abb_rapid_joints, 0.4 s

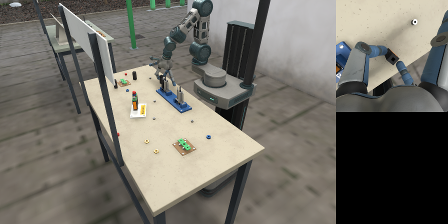R joints 95 -83 -7 148 21 30 146, 257 -319 59, 5 -32 -95, -99 -17 0, 37, tips 0 -28 157, 124 0 138, 0 28 158, -124 0 138. Torso joints 575. Base. Camera 1042 828 732, -48 -66 -58, -80 60 -2
MoveAbsJ [95.5,-83.2,-7.2,147.8,20.5,30.4,146.3], vmax, fine, tool0;
g_MoveTo 37.4;
Set_thumb [0.0,-28.3,157.3];
Set_index [123.7,0.0,138.4];
Set_middle [0.0,28.1,157.8];
Set_ring [-124.1,0.0,138.1];
Set_torso [575.0];
Set_base [0.0,0.0,0.0];

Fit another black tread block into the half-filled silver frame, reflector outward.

g_MoveTo 21.4;
Set_thumb [0.0,-21.5,157.3];
Set_index [123.9,0.0,138.8];
Set_middle [0.0,18.8,157.8];
Set_ring [-123.3,0.0,138.7];
